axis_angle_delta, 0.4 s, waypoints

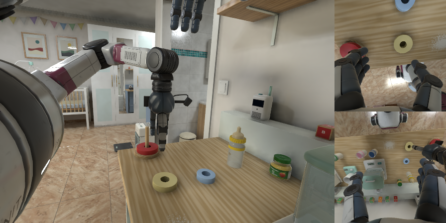R 460 -3 430, 0 0 -100, 0 100 0, 126, tips 0 -75 145, 23 74 147, 0 74 147, -23 74 147. L 467 215 134, 0 1 -100, -26 -97 -1, 100, tips 0 60 145, 23 -58 147, 0 -58 147, -23 -58 147. Camera 302 -240 324, 37 91 -21, 93 -37 3

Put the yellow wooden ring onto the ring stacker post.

right position: 0.0 0.0 0.0
left position: -0.1 -4.7 -6.8; rotation: -0.98 -0.20 -0.03 0.6; gripper: 10.0; thumb: 0.0 0.0 0.0; index: 0.0 0.0 0.0; middle: 0.0 0.0 0.0; ring: 0.0 -0.1 0.0
